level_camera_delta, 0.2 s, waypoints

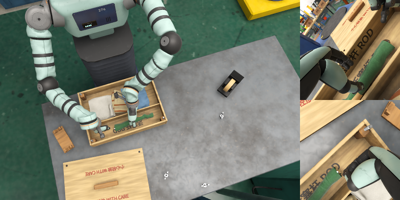R -201 1157 225, 67 71 22, -67 71 -22, 0, tips 22 40 71, 14 44 106, 5 37 64. L -82 1170 275, 0 100 0, -10 0 99, 42, tips 13 -12 105, 17 -67 105, 3 -67 105. Base. Camera 2091, 1 95 31, 100 -1 0

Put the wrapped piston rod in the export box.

R501508501t496497498i500497499m500499499 L500505499499498500492t500495500i500502500m500502500 B500499500
